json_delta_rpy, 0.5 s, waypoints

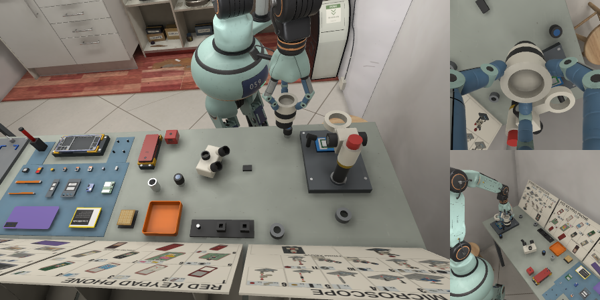R 376 -183 1051, -1 -1 -100, 26 97 -1, 49, tips 0 -31 145, 29 17 146, -28 17 146. Base. Camera 682 -597 1514, -52 33 -79, 67 74 -13

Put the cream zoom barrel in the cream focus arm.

{"arm": {"position": {"x": 92.5, "y": 104.9, "z": 15.7}, "rotation": {"roll": 0.6, "pitch": -0.3, "yaw": 13.0}, "grip": 0.24, "thumb": {"thumb_x": 0.0, "thumb_y": 31.9, "thumb_z": -16.0}, "index": {"index_x": -41.7, "index_y": -22.5, "index_z": -28.0}, "middle": {"middle_x": 42.0, "middle_y": -25.2, "middle_z": -29.6}}, "base": {"forward": 0.2, "left": 0.1, "turn_left": 0.0}}
